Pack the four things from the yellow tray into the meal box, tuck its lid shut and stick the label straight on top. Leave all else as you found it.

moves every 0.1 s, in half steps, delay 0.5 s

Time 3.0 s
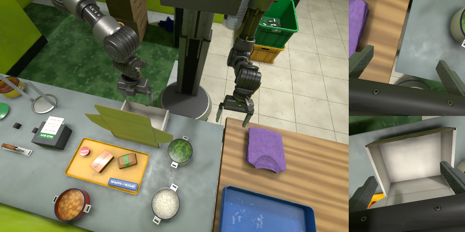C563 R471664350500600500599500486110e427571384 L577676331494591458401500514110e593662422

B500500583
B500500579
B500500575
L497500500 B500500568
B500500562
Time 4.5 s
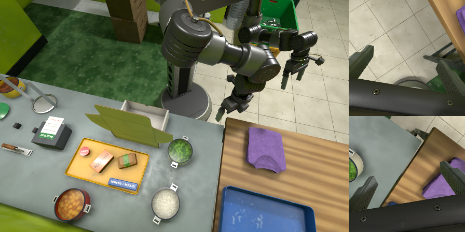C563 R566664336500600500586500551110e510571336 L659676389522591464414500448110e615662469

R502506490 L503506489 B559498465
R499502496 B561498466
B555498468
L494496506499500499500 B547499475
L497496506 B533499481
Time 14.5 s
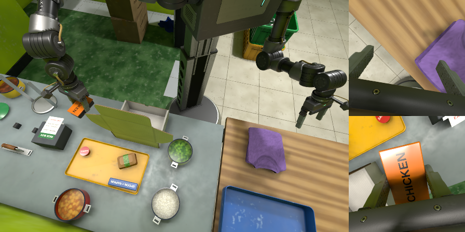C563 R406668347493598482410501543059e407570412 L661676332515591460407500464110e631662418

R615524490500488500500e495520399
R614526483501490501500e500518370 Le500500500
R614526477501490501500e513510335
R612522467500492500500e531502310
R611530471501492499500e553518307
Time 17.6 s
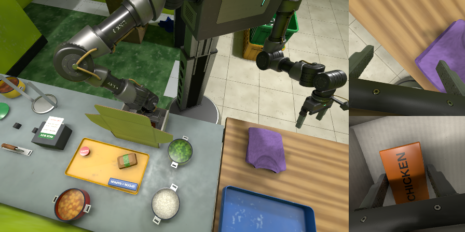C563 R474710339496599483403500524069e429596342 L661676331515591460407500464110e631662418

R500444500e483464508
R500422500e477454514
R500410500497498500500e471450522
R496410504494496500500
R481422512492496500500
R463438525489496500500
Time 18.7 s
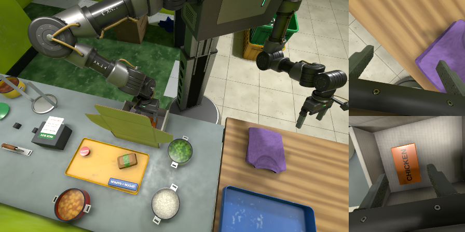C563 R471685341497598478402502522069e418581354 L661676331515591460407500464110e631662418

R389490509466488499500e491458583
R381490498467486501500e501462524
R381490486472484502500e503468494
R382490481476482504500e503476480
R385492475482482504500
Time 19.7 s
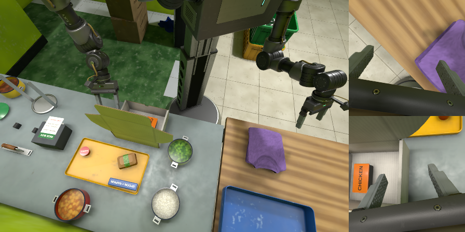C563 R423678348508580441400509498072e407561390 L661676331515591460407500464110e631662418

R429508421505480509500
R451510411504484507500
R481512408501488504500
R502510418500492503500
R514506439499494501500
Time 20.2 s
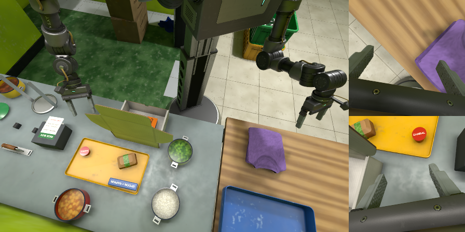C563 R400678339514580442402504481075e407561387 L661676331515591460407500464110e631662418

R512504466
R506500486
R502500496
hold
hold
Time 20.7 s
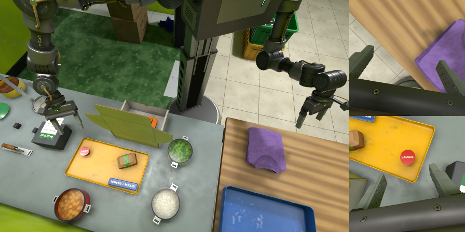C563 R393680317518582446405501469075e409569375 L661676331515591460407500464110e631662418

R503512497500500500497
R504526493
R505550485
R503570477500500500497
R508586470e535600436
R511590471500500500497
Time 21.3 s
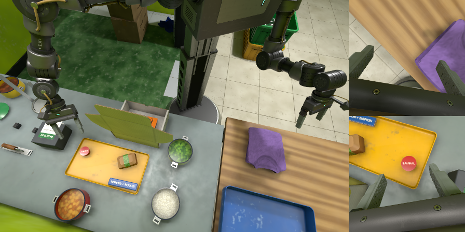C563 R393681315518582445405500469075e409570374 L661676331515591460407500464110e631662418

R510580473
R512564475499500501497
R506540477
R506530483499500501497
R503516489
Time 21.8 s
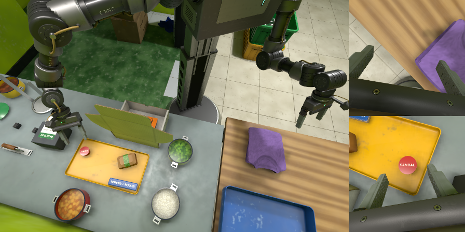C563 R395695310519582446405501468066e416589361 L661676331515591460407500464110e631662418

R500506494500500500497
R500500500
R500498500500500500497
hold
R500500500500500500497
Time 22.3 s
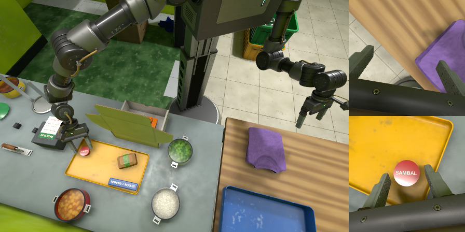C563 R397708305518582445405500468060e421603359 L661676331515591460407500464110e631662418

hold
R500500500500500500497
R500498500
R500498500500500500497
hold
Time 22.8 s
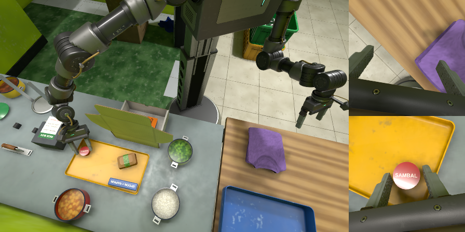C563 R397708305519582445405500468051e421604359 L661676331515591460407500464110e631662418

R500500500500500500497
hold
hold
hold
R501486501
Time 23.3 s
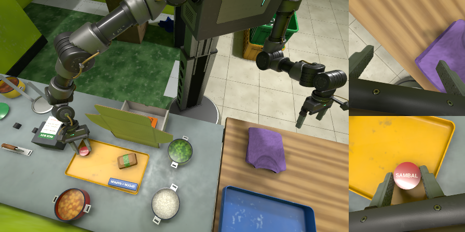C563 R397708304519582445405500468045e421604359 L661676331515591460407500464110e631662418

R500470503e483450502
R496450501500502500500e473426509
R493440504500502500500
R473436512500506500500
R456440523500508500500
R455450537500510500500
R469456549500510500500
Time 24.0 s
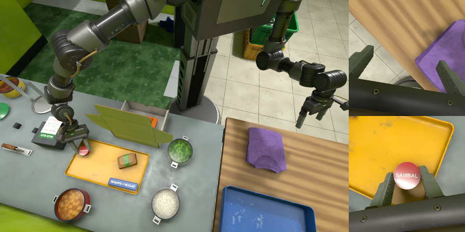C563 R397705305518582445405500468044e418597359 L661676331515591460407500464110e631662418

R499456571500514500500
R524452588500518500500
R547450599500522500500
R560454597500524500500
R570462591500524500500
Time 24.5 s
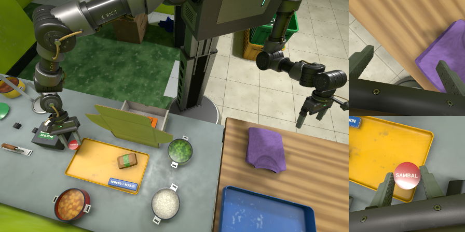C563 R389691310515582444403500474044e413582364 L661676331515591460407500464110e631662418

R580470581500524500500e498448527
R595478561501524499500e500466520
R608486540500524497500e498488513
R617498518500524497500
R620506501501522499500
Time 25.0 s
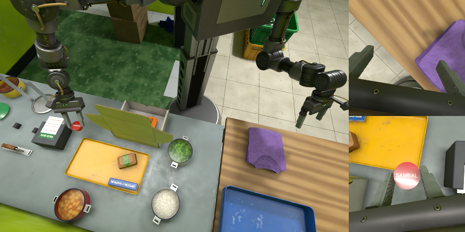C563 R395681329506582443401499489044e410565372 L661676331515591460407500464110e631662418

R619516483501520499500
R615520473500516500500
R607522467499512499500
R593520467500508500500
R570514472500506500500
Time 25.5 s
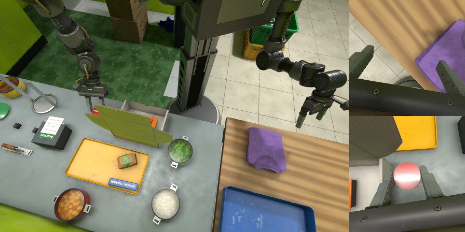C563 R421676343493582443401500512044e410561375 L661676332515591460407500464110e631662418

R546510481
R521504491
R509502497
hold
hold
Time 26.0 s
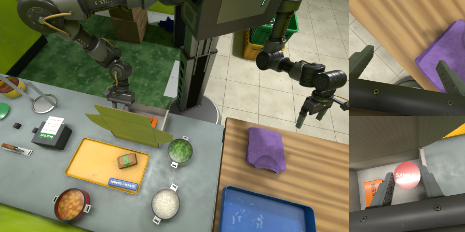C563 R445680337487582444403500523044e412575367 L661676331515591460407500464110e631662418

hold
R499510496
R499522493
R497544489
R497564489
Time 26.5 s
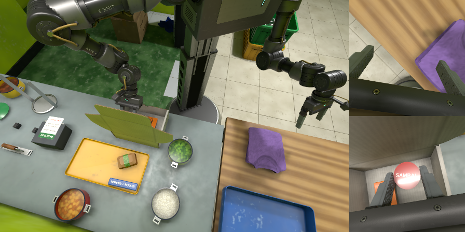C563 R451682334486582444403500524044e413581364 L661676331515591460407500464110e631662418

R499580490
R500584494
R500574500
R499556501500500500500
R501538501e517530483
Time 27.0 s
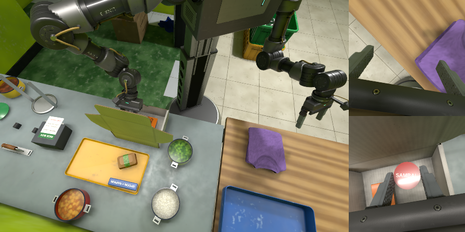C563 R451688333486582444403500524044e414583363 L661676331515591460407500464110e631662418

R500528500500500500512e513520488
hold
R500506500
hold
R500500503
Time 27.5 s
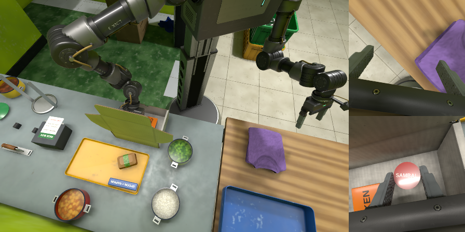C563 R451705332486582444403500524044e419597358 L661676331515591460407500464110e631662418

hold
hold
hold
R500486500
R500468500
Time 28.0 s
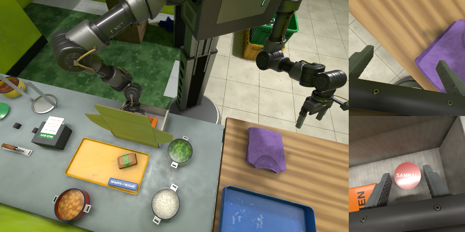C563 R451708332486582444403500524056e421600356 L661676331515591460407500464110e631662418

R500438500
R500416500
R499408501
R494418503500496500500
R470432512504488502500
R444446523507478504504
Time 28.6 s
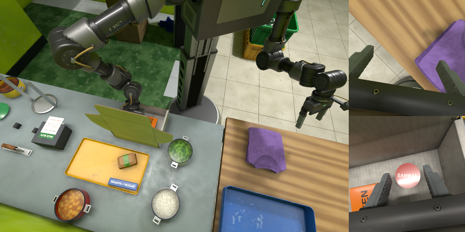C563 R451704332486582444403500524056e420598357 L661676331515591460407500464110e631662418

R417458535510468504500
R403470546513460505507e483392566
R390480550515452505500
R390488547518446505504
R390492530520444506500
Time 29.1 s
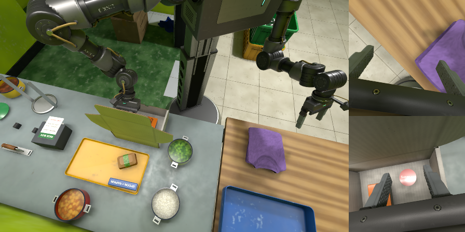C563 R446684334489583445401498517056e412575367 L661676331515591460407500464110e631662418

R394496508518442505503
R399502481518442505500
R409508460517442506504
R425512436514440506500
R438514424513440505503
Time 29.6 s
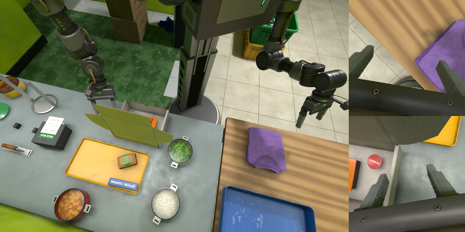C563 R420679344505589455403494476067e410554379 L661676332515591460407500464110e631662418

R449516413513440507500
R458516407511442509504
R479514409508446509500
R497512416505452509500
R513510432504460507504
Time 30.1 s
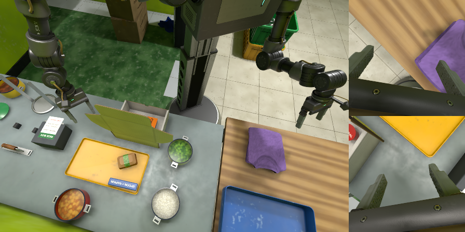C563 R399681334520595474427496432077e411558372 L661676331515591460407500464110e631662418

R521506455503472506500
R525502474503480503500
R523500484501484504500
R524500482501486504500
R523502484501486504500
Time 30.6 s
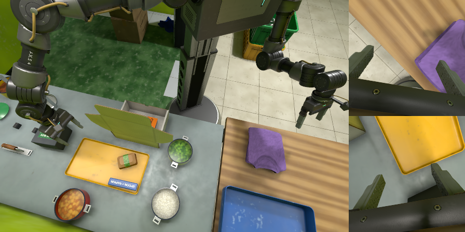C563 R394684313521597489463498407085e414577361 L661676331515591460407500464110e631662418

R524502482501486501500
R524504482501486501500
R529500481501484504500
R540500481500478506500
R553498480501476507500
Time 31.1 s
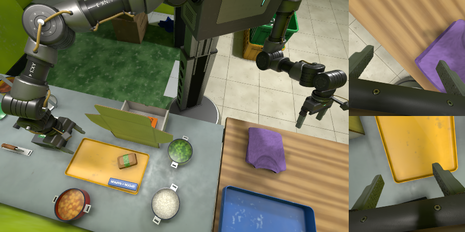C563 R400684307520598493477498403085e416583357 L661676331515591460407500464110e631662418

R558500480501474507500
R573498477501470507500e512476469
R591498476501464510500e518474469
R614494477501462510500
R623494481503464511500
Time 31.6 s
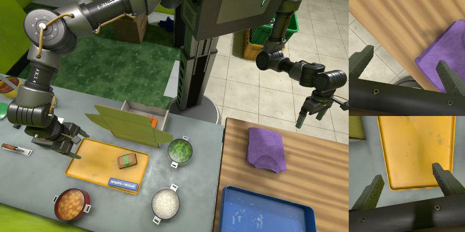C563 R409685303517598497492498400085e418582353 L661676331515591460407500464110e631662418

R618494487501476507500
R611494488500486506500
R588496493
R564496494
R535498499
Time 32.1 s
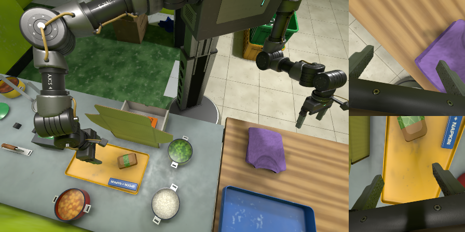C563 R431684298509600502520500402085e423578346 L661676331515591460407500464110e631662418

hold
R504500502
R500500500499500499500
hold
hold
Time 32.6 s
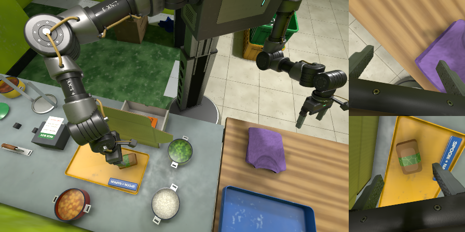C563 R450683296506600502526501404085e427578341 L661676331515591460407500464110e631662418

R500510500
R500522500500500500497
R501546499
R502566496
R502580496500500500497
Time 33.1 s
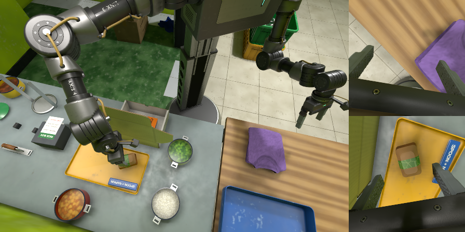C563 R451683296507600502526500404085e427578340 L661676331515591460407500464110e631662418

R502580496e533536471
R501570499500500500497e530532477
R503556500
R503542503499500501497
R503530500
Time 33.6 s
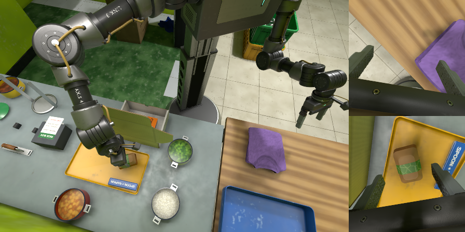C563 R452696295507600502526500404079e431584336 L661676331515591460407500464110e631662418

R501516499500500500497
hold
R500500500500500500497
hold
R500498503500500500497
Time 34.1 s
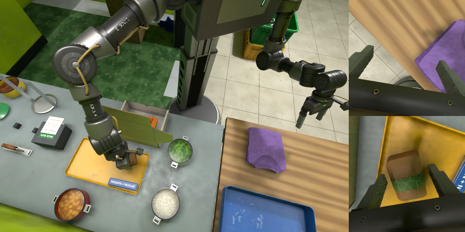C563 R452709295507600502526500404073e437591332 L661676331515591460407500464110e631662418

hold
R500498500500500500497
hold
R500500500500500500497
hold
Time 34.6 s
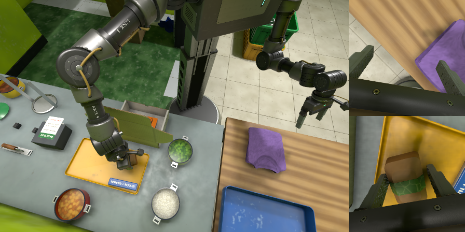C563 R452710295507600502526500404064e438591331 L661676331515591460407500464110e631662418

R500500500500500500497
hold
hold
hold
hold
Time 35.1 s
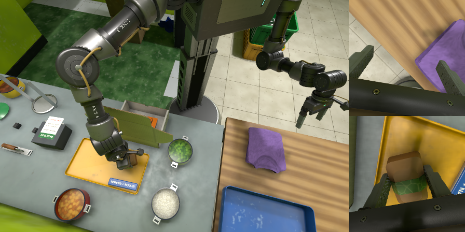C563 R452710295507600502526501404058e437591331 L661676331515591460407500464110e631662418

R500488500
R500474500
R494454500500502500500
R487446501500506500500
R458452502499516499500
R429468504499524499500
R399480505500534500500
R387486503500540500500
R381488506500546500500
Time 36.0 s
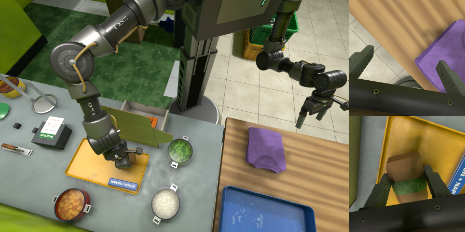C563 R451703295507600502525501403058e434587334 L661676331515591460407500464110e631662418

R382488507499550499500
R388488510499554499500
R394486516499554499500
R403484529500552500500
R409478543500554500500
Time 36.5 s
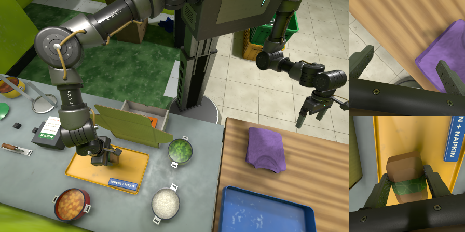C563 R428697296508600500496500400058e427584341 L661676331515591460407500464110e631662418

R424474559500554497500
R436470572500554497500
R453468581500552497500
R469466586501552499500
R480464589501552499500
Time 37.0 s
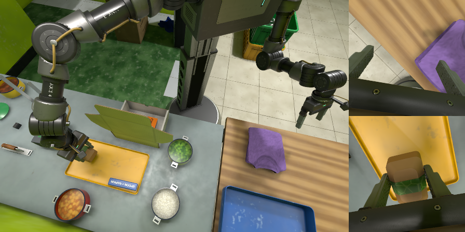C563 R405694300508600496457500410058e423585346 L661676331515591460407500464110e631662418

R488464595501554499500e465456597
R497466598501554499500
R504466599501554499500
R512464602503552500500
R523462602503552500500
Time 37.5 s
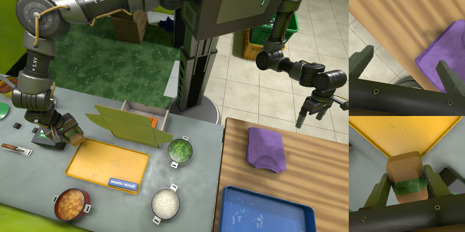C563 R392686320508599493419502441058e412575366 L661676331515591460407500464110e631662418

R540466603503552500500e496468614
R557470595501550499500
R580480578503546500500
R598490556503540500500
R613502528503530500500e502506523
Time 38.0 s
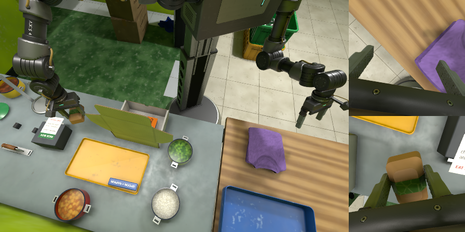C563 R393678344504600491401502483058e407564392 L661676331515591460407500464110e631662418

R617510507501520501500
R619516488501510501500
R615518478
R614524468
R611524463503500500500
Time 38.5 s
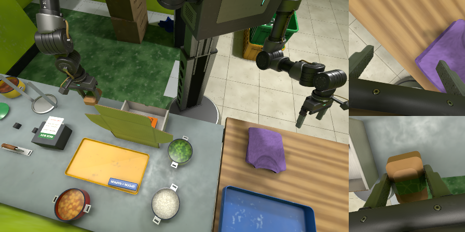C563 R412674361500600492402502519058e407560410 L661676332515591460407500464110e631662418

R603524460
R588522462
R564516472500500500500
R544510483
R523504492
